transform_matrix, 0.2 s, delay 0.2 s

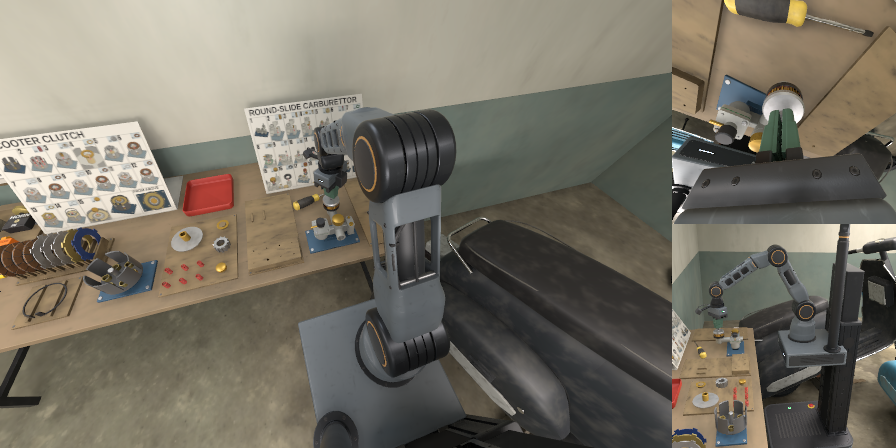R 509 10 121, 0 0 -100, 63 -78 0, 2. Base. Head -17 54. Camera 10 145 650, 57 -17 -80, -29 -96 0
matrix: 0.779 0.627 0.004 0.509 0.627 -0.779 0.003 0.010 0.005 0.000 -1.000 0.121; gripper: 0.002
base: 0.000 0.000 0.000
head: -0.295 0.935

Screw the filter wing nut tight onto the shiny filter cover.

matrix: 0.779 0.627 0.004 0.510 0.627 -0.779 0.003 0.010 0.005 0.000 -1.000 0.118; gripper: 0.000
